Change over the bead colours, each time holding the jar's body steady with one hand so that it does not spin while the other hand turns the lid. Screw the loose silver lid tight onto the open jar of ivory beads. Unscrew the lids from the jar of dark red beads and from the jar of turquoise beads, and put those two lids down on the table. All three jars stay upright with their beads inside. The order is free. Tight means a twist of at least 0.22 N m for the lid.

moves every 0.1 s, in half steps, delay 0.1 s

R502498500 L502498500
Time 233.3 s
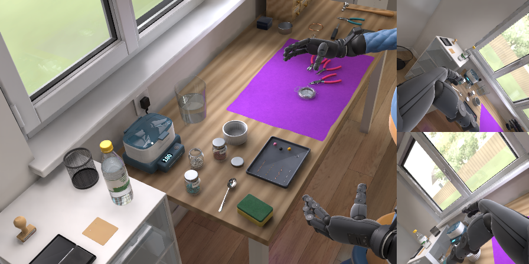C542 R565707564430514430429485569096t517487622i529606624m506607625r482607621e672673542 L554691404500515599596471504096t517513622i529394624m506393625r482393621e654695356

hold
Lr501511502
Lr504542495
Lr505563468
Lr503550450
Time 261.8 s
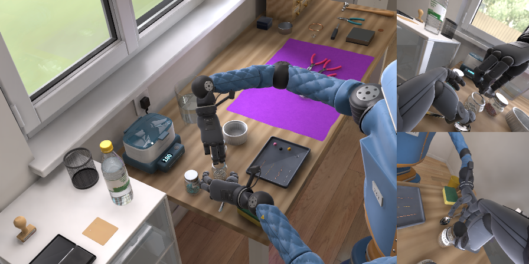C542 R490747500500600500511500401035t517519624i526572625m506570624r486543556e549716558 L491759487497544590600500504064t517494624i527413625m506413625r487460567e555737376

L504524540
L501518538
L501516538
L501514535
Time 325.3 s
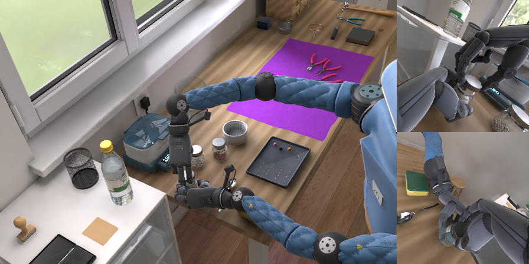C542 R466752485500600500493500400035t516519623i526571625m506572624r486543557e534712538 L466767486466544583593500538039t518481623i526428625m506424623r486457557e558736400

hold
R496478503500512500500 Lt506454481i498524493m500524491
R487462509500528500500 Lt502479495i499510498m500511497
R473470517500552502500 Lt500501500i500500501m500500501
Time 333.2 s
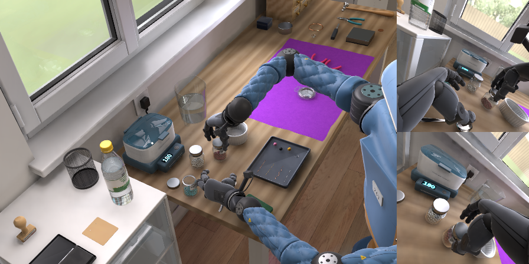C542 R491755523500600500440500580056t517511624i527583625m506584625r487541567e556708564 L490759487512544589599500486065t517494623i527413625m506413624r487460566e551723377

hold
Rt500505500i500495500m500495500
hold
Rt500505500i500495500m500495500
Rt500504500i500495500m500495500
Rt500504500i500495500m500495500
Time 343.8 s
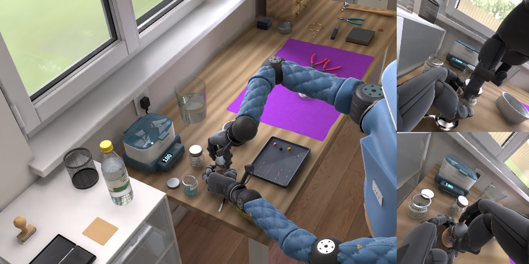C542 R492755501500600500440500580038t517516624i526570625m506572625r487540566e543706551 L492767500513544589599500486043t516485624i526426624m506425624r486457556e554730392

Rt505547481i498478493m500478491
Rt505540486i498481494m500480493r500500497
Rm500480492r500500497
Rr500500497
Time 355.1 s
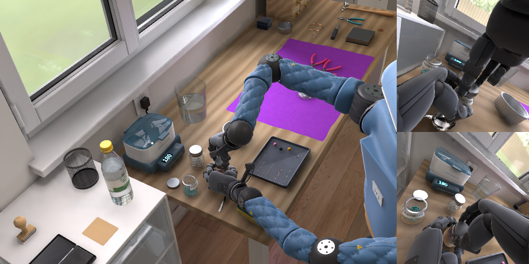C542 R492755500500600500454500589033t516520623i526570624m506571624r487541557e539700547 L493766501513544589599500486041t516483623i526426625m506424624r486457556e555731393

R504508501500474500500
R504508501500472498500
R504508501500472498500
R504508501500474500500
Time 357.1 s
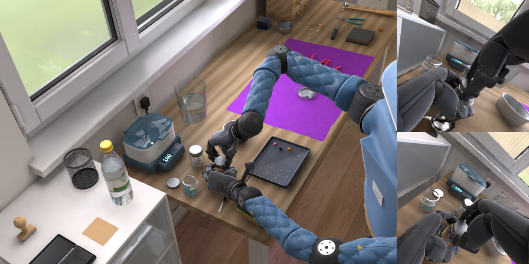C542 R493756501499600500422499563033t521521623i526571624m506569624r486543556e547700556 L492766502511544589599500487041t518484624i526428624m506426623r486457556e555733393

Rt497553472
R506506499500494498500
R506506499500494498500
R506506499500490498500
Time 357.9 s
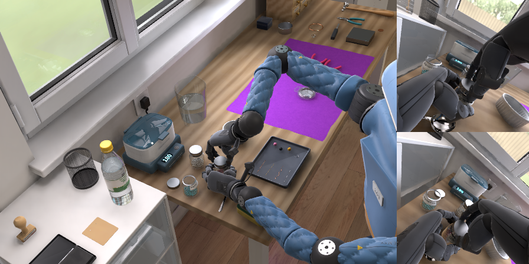C542 R493756501499600501419499558022t507529621i526571624m506563622r486543556e548700557 L492766501511544589599500488038t518483623i526430624m506426623r486457556e555733393

R507500493500488498500t512522488i498479492m500479491 Lt503452474i498522492m500530487
R506498489500490500500t512518491i499488496m500479492
R506500489t510515492i499493497m500482492
Rt509513493i500496498m500484493r500499501
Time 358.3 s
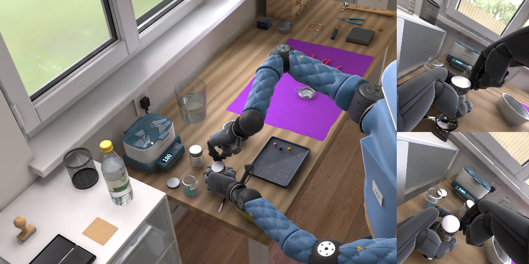C542 R492756502499600501415499553000t512552615i524547619m506558622r486543556e550700559 L492766500512544589599500487023t520474622i525438622m506432624r486456556e555732392

R502496500500500500500t508510495i500498499m500487494 L506496497500500500500
Rt507506497i500500501m500489495r500499502 Lt501452474
Rt507509496i500496500m500486494
Rr500500502
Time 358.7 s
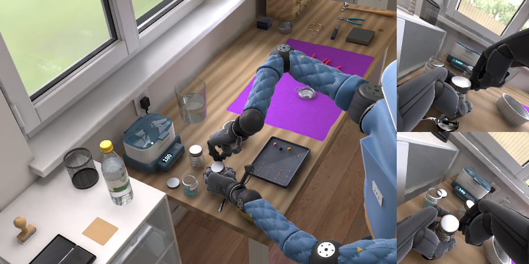C542 R492756502499600501415499553000t513551616i524547619m506558623r487542557e550700559 L492766500512543589599500486023t520474622i525438622m506432625r486456556e555732391

R502498498t506512494i500496499m500485494r500500501
Rt506510495i500497499m500487494r500500499
Rt505504498i500501501m500491496r500501498 Lt499456480i499519494m500525489
Rt503489506i501508506m500498502r500498508 Lt496462484i499515495m500522491
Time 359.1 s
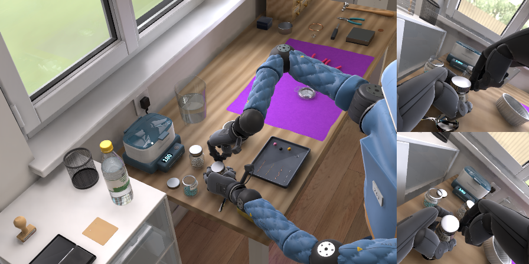C542 R492756502499600501415499553000t512549616i523546620m506556624r487542558e550700559 L492766500512544589599500486024t520475622i525438622m506432625r486456556e555732391

R504488497t501480505i502520505m500509502r500497508 Lt496464486m500521492
R504470497t501481504r500498507
R502456500t501488502i501512501r500500502
R502452500t502496501i500504500
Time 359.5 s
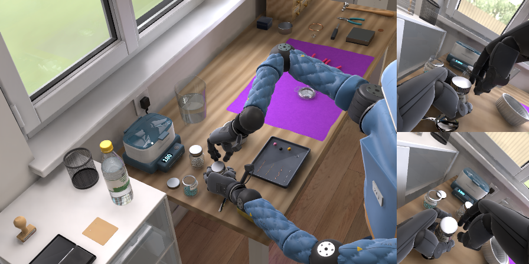C542 R493752502499600501415499552015t514531621i525563626m506564626r487540566e550700559 L492766500512544589599500486025t519476622i525437623m506432625r486456556e555732391

R502452500t502499501 Lt496462485i499515495m500521491
R502452498i500499499m500500499
R502464498m500499499
R502482498
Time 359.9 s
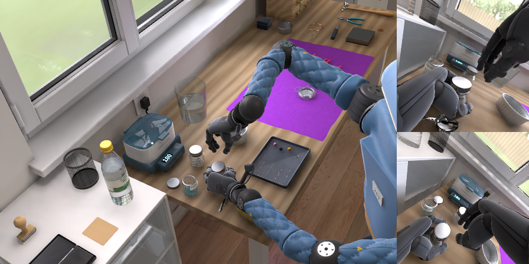C542 R493743502499600501415499553019t516529623i525565625m506565625r487540566e551697559 L492766500512544589599500486026t519477623i525437623m506432625r486456556e555732391

Rt501501501
Ri500499500m500499500
hold
Lt496480495i500508498m500511496
Lt501500500i500501500m500501500
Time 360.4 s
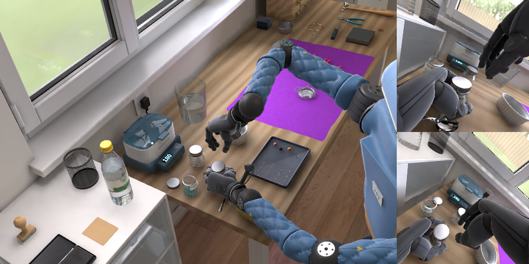C542 R492742502499600501415499553017t516530624i525564625m506564625r487540566e551696559 L492766500512544589599500486026t519477623i525437623m506432625r486456556e555732391

Lt500501500i500499500m500499500
Lt500501500i500499500m500499500
Li500498500m500498500
Lt500501500i500498500m500498500
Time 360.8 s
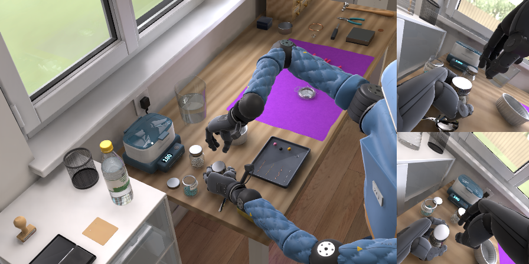C542 R492742502499600501415499553017t516530624i525563625m506563625r487540566e551696559 L492766500512544589599500486031t519480623i525436623m506430625r486457556e555732391

Lt499507500i501488501m500491499r500501504
L506496499t498514500i502482501m500486499r500501505
Lt497517500i502482501m500486500r500502509
L506496499t498509500
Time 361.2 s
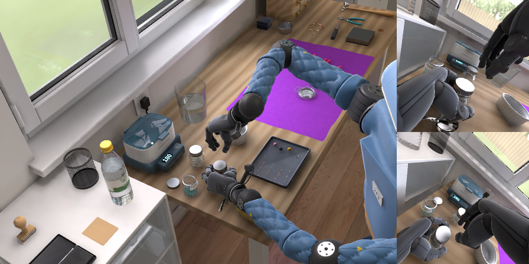C542 R492742502499600501415499553017t516530624i525563625m506563625r487540566e551696559 L492766500512544589599500486048t519487623i526424624m506421625r487458559e555732391

Lt499501500m500497500
Lr500501502
Li500499500
Lr500500501
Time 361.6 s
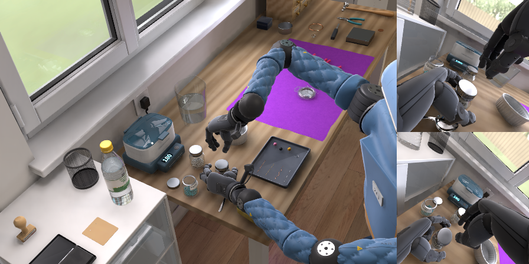C542 R492742502499600501415499553017t516530624i525563625m506563625r487540566e551696559 L492766500512543589599500486065t517495623i527414625m506413625r487459566e555731392

Lt500499500
hold
hold
hold
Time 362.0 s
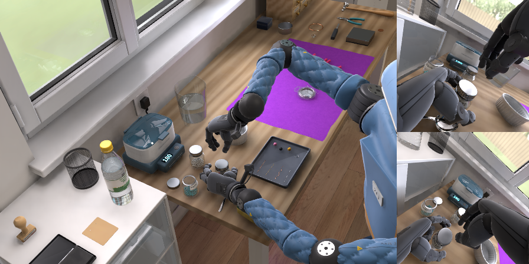C542 R492742502499600501415499553017t516530624i525563625m506563625r487540566e551696559 L492766500512544589599500486065t517494623i527413625m506413625r487460567e555731392

Rt500499500i500502500
Rt500490502i501513502m500507501r500499505
Rt500475502i503528502m500521503r500503526
Rt500464499i503535499m500534501r498530550
Rt501468496i503528496m500534498r496557547
Rm500523497r495557526
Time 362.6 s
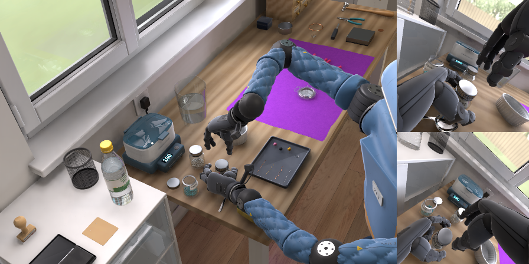C542 R492742502499600501415499553064t516507626i528591627m506584628r487544597e551696559 L492766500512544589599500486065t517494623i527413625m506413625r487460567e555731392

Rt500491498r497534505
Rr498517498
Rr499509498
hold
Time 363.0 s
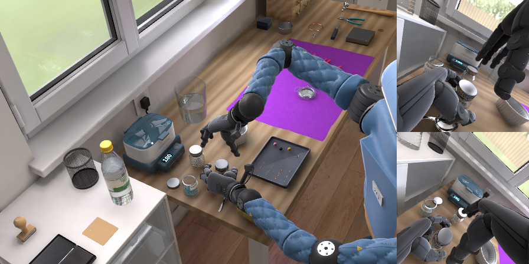C542 R492742502499600501415499553096t517487622i529604624m506607625r483601622e551696559 L492766500512544589599500486065t517494623i527413625m506413625r487460567e555731392

R504498497500504500500t500505502i500495501m500495500r500495499 L507496495t500494500i500505500m500505500
R503502493500510500500t500511502i499490501m500489500r501488500 L508498488
R500506490500514500500i499490500m500488500r501488500 L509498484t500494500i500505500m500505500
R500506490500516500500t500511501i499493499m500488500r501488500e479494477 L511498484t500495500i500505500m500505500
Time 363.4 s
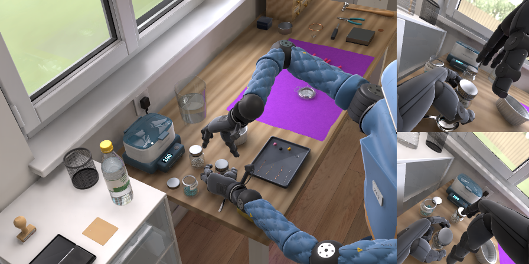C542 R493742502499600501417499556092t517491623i528598626m506601625r483600621e550696558 L492766499512544589599500486057t517490623i527417625m506417625r487460567e555732390

R502506491500516500500i499493499m500488500r501489500e482492479 L510498488t500496500i500505500m500505500
R502504491500516500500t500504499i500497500m500495500r500495500 Lt500496500i500505500m500505500
R502506491500516500500t500504499i500497500m500495500r500497500 Lt500501500i500505500m500501500
R502506489500516500500t500499500i500500499m500499500 Li500501500m500501499
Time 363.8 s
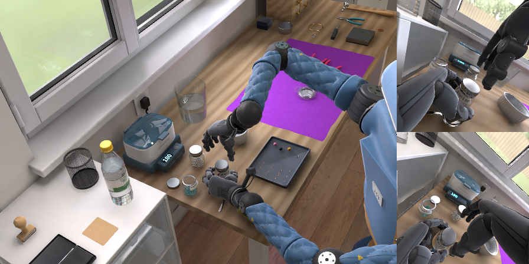C542 R492744500500600501424499566068t517503624i527588625m506587625r484586621e546695554 L493766497512543589599500486048t517486623i526422625m506421625r487460567e555735387

R502506489500516500500t500511500i499491499m500494499 Lt501478497i499509499m500511497r500500499
R502506489500516500500t500499499i500499500m500499500r500499500 Lt504456487i498519495m500521493r500500497
R502506489500516500500t500500499i500499500 Lt506444475i498528491m500528489
R500506490500516500500t500501499i500499500m500500501e483494477 Lt506448476r500500497
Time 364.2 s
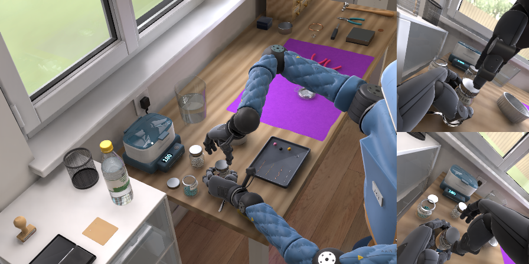C542 R492747498500600500433500574058t517509624i527583624m506583624r484585621e543695550 L493766497512543589599500486042t517483623i526425625m506423624r487460565e555734387

R501504494500512500500t501523498i499487499m500494499e488492482 Lt507448475i498529491m500531488r500500497
R503498495t500502500i500501500m500501500 Lr500500497
Rm500502500 Lr500500497
hold
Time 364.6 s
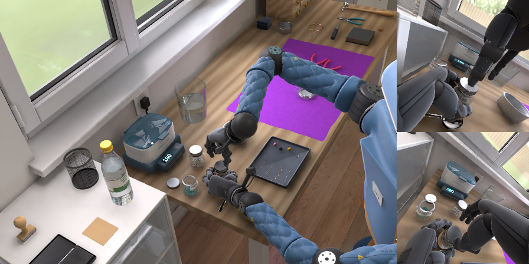C542 R492748497500600500440500580044t517519623i526577624m506581624r484585621e541694547 L493766497512544589599500486039t517480623i526426624m506423624r487459562e555734387

Ri500502500 Lr500499497
R502504498t500499500
R501518494
R500526492 Lr500499498
